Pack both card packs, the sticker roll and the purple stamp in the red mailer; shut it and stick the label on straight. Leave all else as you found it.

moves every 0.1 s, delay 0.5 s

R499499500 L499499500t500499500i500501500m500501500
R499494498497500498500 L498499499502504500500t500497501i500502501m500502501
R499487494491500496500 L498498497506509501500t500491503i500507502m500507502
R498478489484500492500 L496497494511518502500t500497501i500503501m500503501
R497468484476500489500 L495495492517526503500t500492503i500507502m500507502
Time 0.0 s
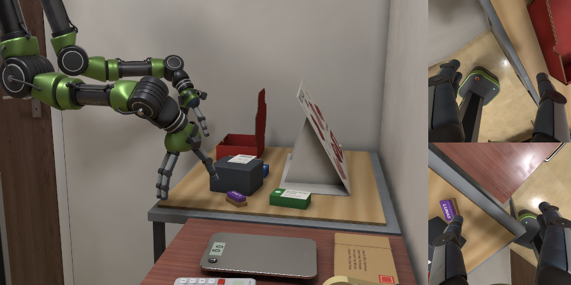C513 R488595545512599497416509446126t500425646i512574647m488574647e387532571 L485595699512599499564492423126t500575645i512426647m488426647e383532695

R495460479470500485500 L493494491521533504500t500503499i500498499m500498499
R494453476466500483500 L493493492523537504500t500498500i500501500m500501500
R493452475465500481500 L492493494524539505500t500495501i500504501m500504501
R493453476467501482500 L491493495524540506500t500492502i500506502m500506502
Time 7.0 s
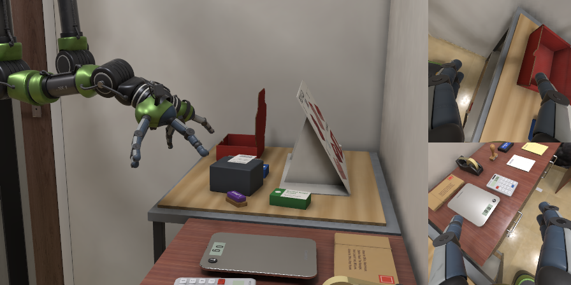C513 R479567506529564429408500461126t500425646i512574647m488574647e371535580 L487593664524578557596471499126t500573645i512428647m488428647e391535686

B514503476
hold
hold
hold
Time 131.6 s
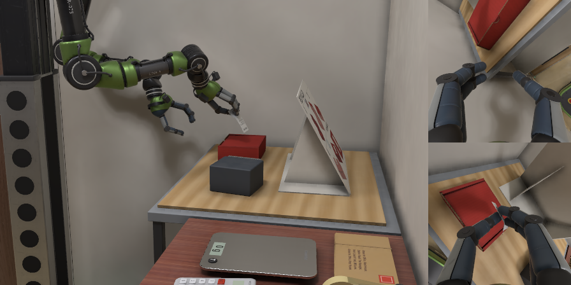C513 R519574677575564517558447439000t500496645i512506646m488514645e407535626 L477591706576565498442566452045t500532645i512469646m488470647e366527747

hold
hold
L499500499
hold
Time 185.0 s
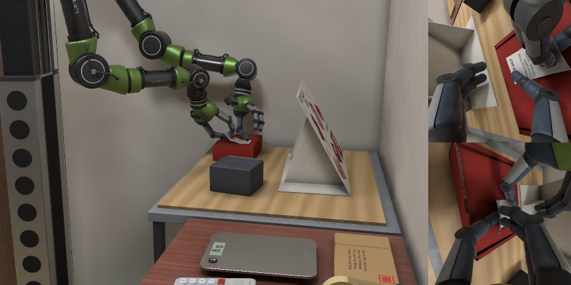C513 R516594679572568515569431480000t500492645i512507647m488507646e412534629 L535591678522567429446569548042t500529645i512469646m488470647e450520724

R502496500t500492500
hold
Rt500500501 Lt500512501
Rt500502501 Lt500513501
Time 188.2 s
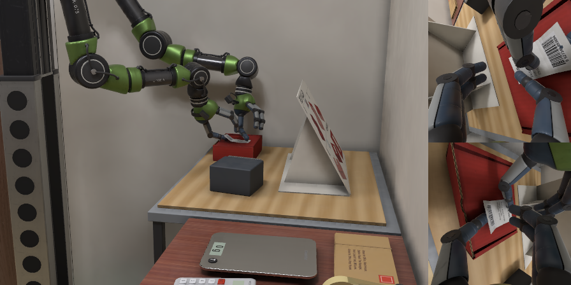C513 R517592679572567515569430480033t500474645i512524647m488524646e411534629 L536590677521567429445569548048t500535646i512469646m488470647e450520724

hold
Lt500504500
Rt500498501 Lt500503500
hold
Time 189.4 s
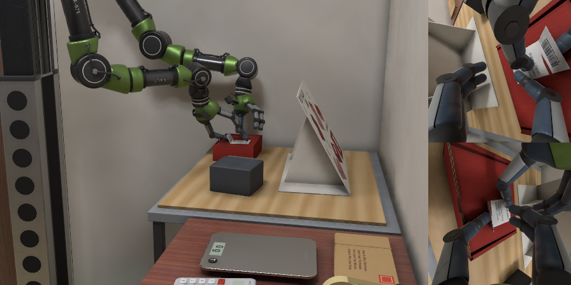C513 R518592679572568515569430481031t500475646i512524647m488524646e412534629 L535590677521567429445568548047t500533645i512469646m488470647e450520724

L496502495500505500500t500502500
Rt500501500 L496502495500505500500
L496502495500506500500
L496502495500506500500t500503501
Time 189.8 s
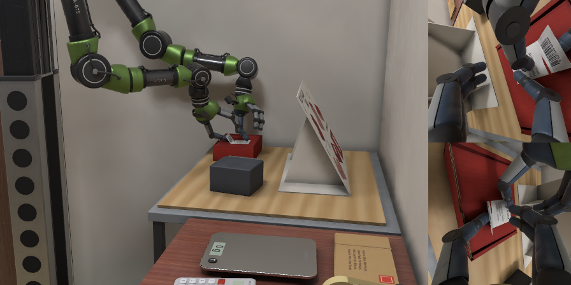C513 R518592679572568515569430481033t500474646i512524647m488524646e412534629 L535591677520567429446568549046t500533646i512469646m488470647e451520724

L496502495500506500500
L496502495500505500500
L496502495500505500500t500504501
L496502495500505500500t500505501
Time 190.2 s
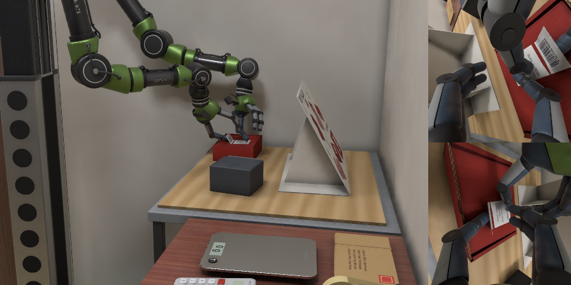C513 R518592679572568515569430481033t500474646i512524647m488524646e413534629 L535591676517567428449569552044t500531645i512469646m488470647e452519723

L496502494500505500500
L496502493500506500500
L496502492499506500500t500506501
L495502492499506500500
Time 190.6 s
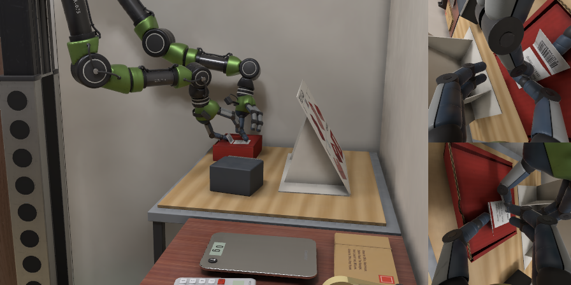C513 R518592679572568515569430481032t500474646i512524647m488524646e412534629 L534591675513567427452569555043t500530645i512469646m488470647e453518722

L495502492499505499500t500507502
L494502493500505499500
L492502495500504499500
L488503497500503500500t500508501
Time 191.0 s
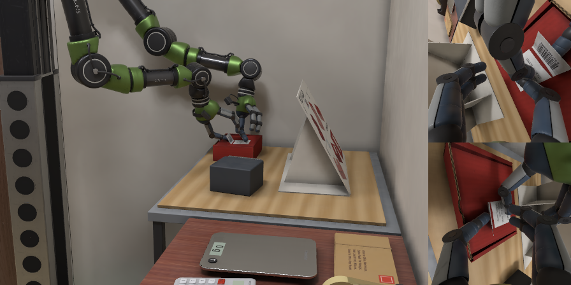C513 R518592679572568515569430481032t500474646i512524647m488524646e412534629 L533591674509567427455569558043t500530645i512469646m488470647e455517721

L485503500
L483503503
L484503506t500509501
L486503509
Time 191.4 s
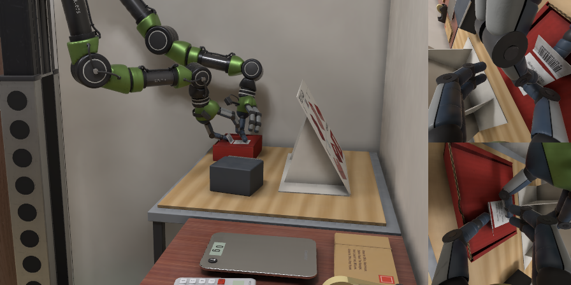C513 R518592679572568515569430481032t500474646i512524647m488524646e412534629 L532591672505567426459569560043t500530645i512469646m488470647e456516721

L491503512t500510501
L495503514
L499503515
L500502514t500511501
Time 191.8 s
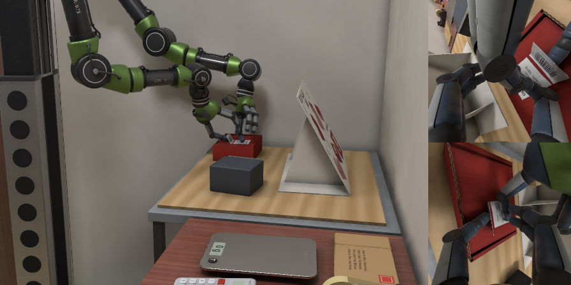C513 R518592679572568515569430481032t500474646i512524647m488524646e412534629 L530591671503567426461569561043t500530645i512469646m488470647e453518721

L500502511
hold
Lt500512501
hold
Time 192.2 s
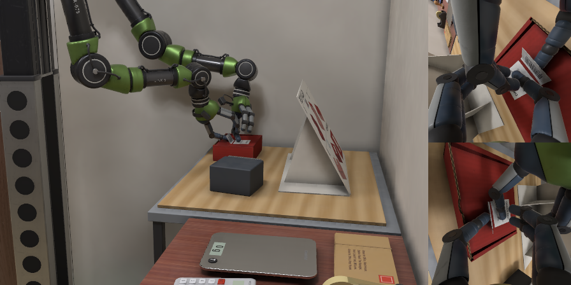C513 R518592679572568515569430481032t500474646i512524647m488524646e412534629 L527591674503567426461569561043t500530645i512469646m488470647e450520722

hold
Lt500512501
R496499501
R494499501
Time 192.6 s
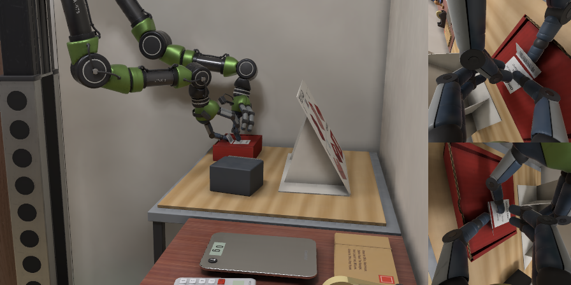C513 R518592679572568515569430481032t500474646i512524647m488524646e413534629 L527591677503567426461569561043t500530645i512469646m488470647e450520724

R492499502 Lt500512501
R492498502
R492498502 Lt500513501
R492498502
R491498502
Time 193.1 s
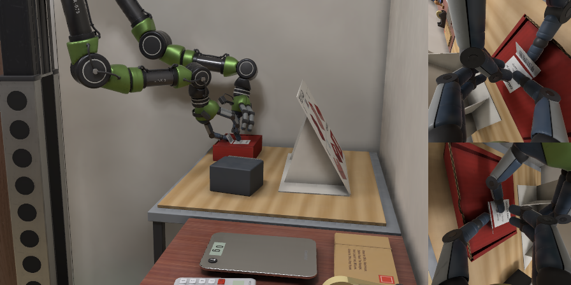C513 R517592679572568515569430481032t500474646i512524647m488524646e412534629 L527591677503567426461569561044t500531645i512469646m488470647e450520724

R491498502
R491497502
R492497501
R492497501 Lt500513501
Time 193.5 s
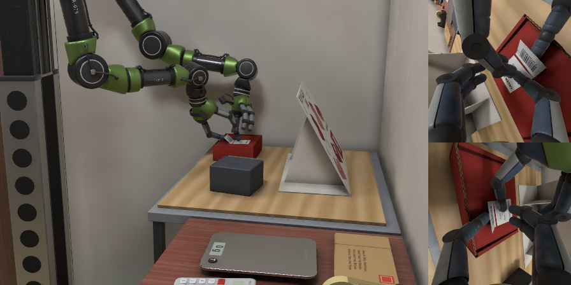C513 R515592680572568515569430481032t500474646i512524647m488524646e411534629 L527591677503567425461569561044t500531645i512469646m488470647e450520724

R492498501
hold
hold
hold
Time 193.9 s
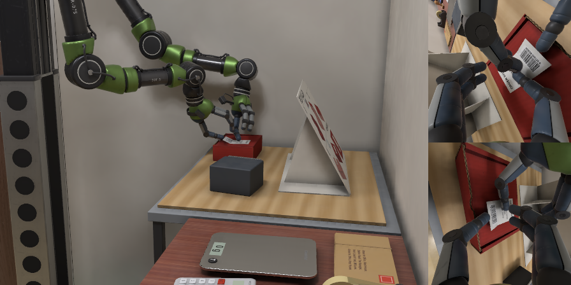C513 R513591680572568515569430481032t500474646i512524647m488524646e409534628 L527591677503567425461569561044t500531645i512469646m488470647e450520724

hold
R493492497t500498500i500503500m500503501
R486484493t500489500i500511500m500511501 L497503502t500514501
R476476488t500481500i500519500m500519500 L493503503
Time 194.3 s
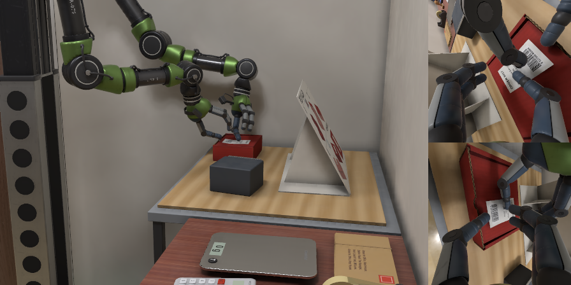C513 R511591680572567515569430481032t500475646i512524647m488524646e407535627 L527591677503567425461569561044t500531645i512469646m488470647e450520724

R469471485501500499500t500475500i500525500m500525500 L487503505
R460468480502500497500t500481500i500520500m500520500 L482504506
R453465477503500496500 L480504506
R448463473503500494500 L478504506
R445462472503500493500 L479504505t500513501
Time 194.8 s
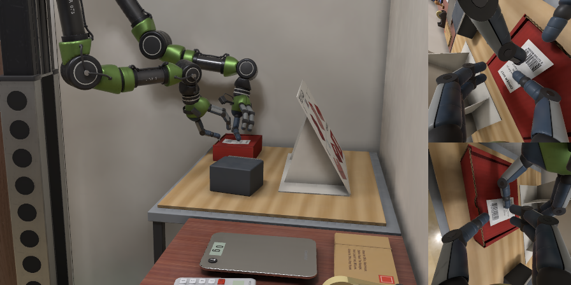C513 R509589680572568515569430481038t500472646i512527647m488527647e406535626 L527591677503567425461569561045t500531645i512469646m488470647e450520724

R447463472503500493500i500501500 L481505501
R451466475503500494500 L484505496t500512501
R460472479503500495500 L487505490
R469478484502500496500 L489505486
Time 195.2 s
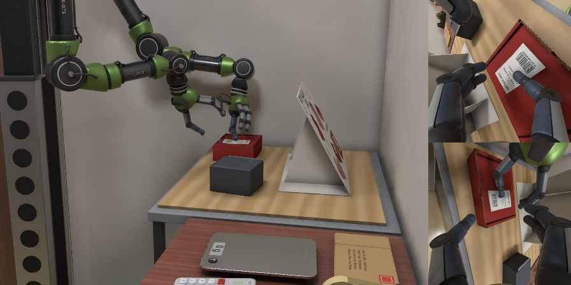C513 R499580674573566516568429480086t500448646i512551647m488551647e394535620 L524591679503567426461569561045t500532645i512469646m488470647e446523725

R481486490 L491505483t500511501
L493505483
L495505487
L496505491t500510501
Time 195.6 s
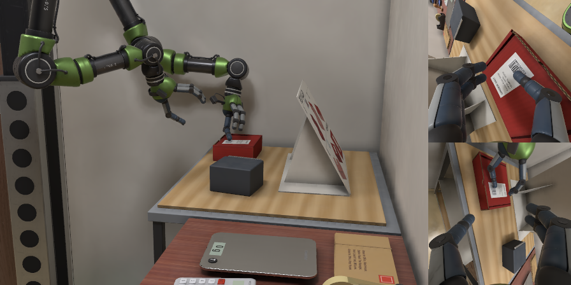C513 R483569666578560518563426478089t500447646i512552647m488552647e376531609 L519591679503567426461569561046t500533645i512469646m488470647e441526726

hold
hold
Lt500509502
R499500499
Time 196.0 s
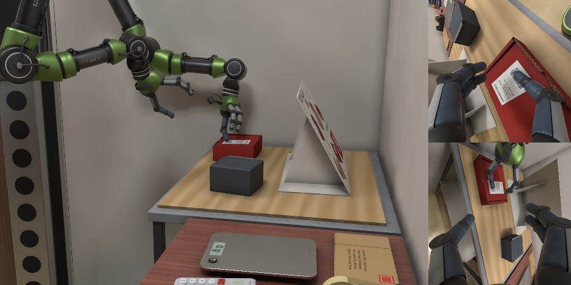C513 R475563662579558519561424476089t500447646i512552647m488552647e368528604 L517591676503567426461569561046t500533645i512469646m488470647e440526724

hold
Lt500509502
R499500499 Lt500508502
hold
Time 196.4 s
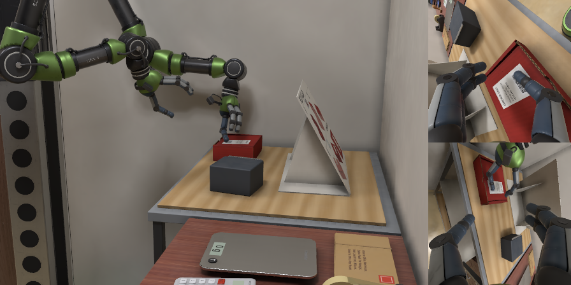C513 R475563662580557519561424476089t500447646i512552647m488552647e367527604 L517591674503568426461568562046t500533645i512469646m488470647e440526724

R499500499
hold
Lt500509501
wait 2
L498493498t500517500i500492500m500492500
L497482498t500528498i500484500m500483500
L493471502499496500500t500537496i500479500m500478500
L487466509499490500500t500533495
L477466519499480499500t500522495
L467469528498470499500t500495502
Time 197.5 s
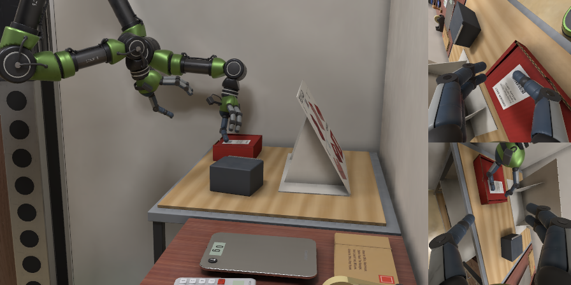C513 R475563662580557519561424476089t500447646i512552647m488552647e367527604 L517591674503568426461568561045t500532646i512469646m488470647e440526724

L458471534498462499500t500485504
L454472537498457499500t500484504
L453473538498457499500t500490501
L455474536498458499500
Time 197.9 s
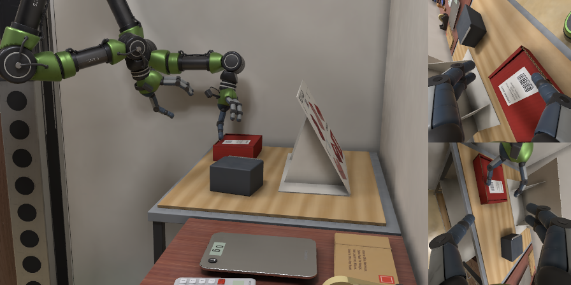C513 R475563661580558519561424476089t500447646i512552647m488552647e367527604 L515584674506567426458569559102t500568642i512449647m488449647e436528725

L463478530498465499500t500498500
L471482524498472499500
L482488515498483500500
L490494508499491500500
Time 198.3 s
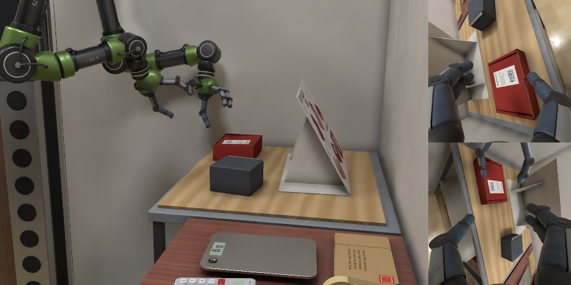C513 R475563662580557519561424476089t500447646i512552647m488552647e367527604 L504575684534566433440570538093t500557645i512448647m488447647e415534730

hold
hold
hold
hold
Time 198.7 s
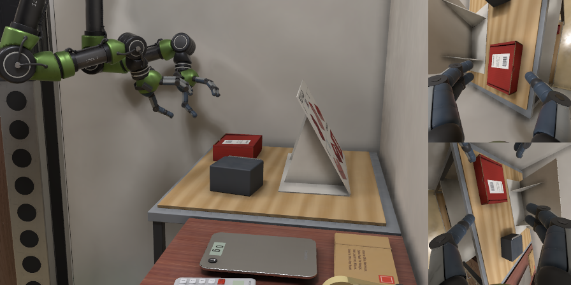C513 R475563662580557519561424476089t500447646i512552647m488552647e367527604 L494569694557565449431571513090t500554645i512448647m488447647e393535735

hold
hold
hold
hold
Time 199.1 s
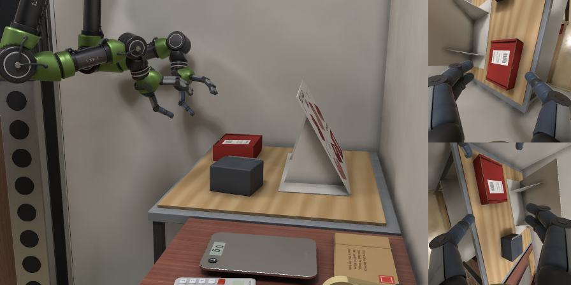C513 R475563662580557519561424476089t500447646i512552647m488552647e367527604 L493568695559564452430571509090t500554645i512448647m488447647e388534735

hold
hold
hold
hold
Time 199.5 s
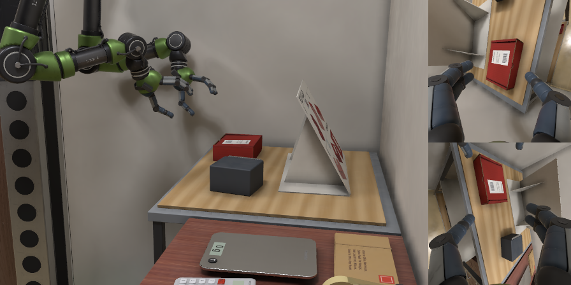C513 R475563662580557519561424476089t500447646i512552647m488552647e367527604 L493568695559564452430571509090t500554645i512448647m488447647e388534735

hold
hold
hold
hold
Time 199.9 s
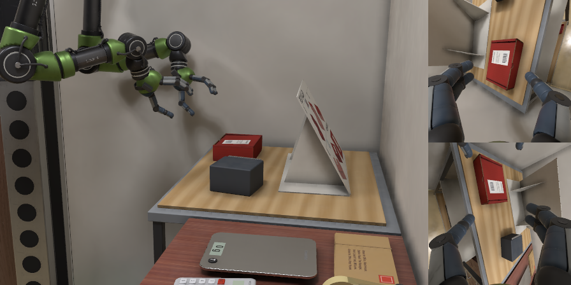C513 R475563662580557519561424476089t500447646i512552647m488552647e367527604 L493568695559564452430571509090t500554645i512448647m488447647e388534735

done
